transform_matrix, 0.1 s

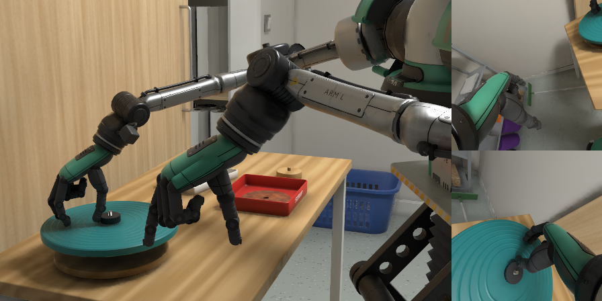R 633 -199 886, -1 -1 -100, 97 25 -1, 39, tips 23 23 124, 24 77 125, 6 77 125, -10 40 66, -21 39 60. L 424 200 1000, 1 0 -100, -100 0 -1, 64, tips 16 7 124, 16 -100 125, 6 -44 74, -10 -40 66, -21 -39 60. Base. Camera 416 921 1292, -5 -97 -25, -100 5 -1
right matrix: -0.249 0.968 -0.013 0.633 0.969 0.249 -0.005 -0.199 -0.002 -0.014 -1.000 0.886; gripper: 0.039; thumb: 0.023 0.023 0.124; index: 0.024 0.077 0.125; middle: 0.006 0.077 0.125; ring: -0.010 0.040 0.066; little: -0.021 0.039 0.060
left matrix: -0.002 -1.000 0.009 0.424 -1.000 0.002 -0.002 0.200 0.002 -0.009 -1.000 1.000; gripper: 0.064; thumb: 0.016 0.007 0.124; index: 0.016 -0.100 0.125; middle: 0.006 -0.044 0.074; ring: -0.010 -0.040 0.066; little: -0.021 -0.039 0.060
base: 0.000 0.000 0.000

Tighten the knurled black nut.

right matrix: -0.251 0.968 -0.015 0.606 0.968 0.251 -0.008 -0.225 -0.004 -0.016 -1.000 0.882; gripper: 0.044; thumb: 0.013 0.017 0.124; ring: -0.010 0.041 0.066
left matrix: -0.002 -1.000 0.009 0.423 -1.000 0.002 0.000 0.199 0.000 -0.009 -1.000 1.001; thumb: 0.015 0.007 0.124
base: 0.000 0.000 -0.001
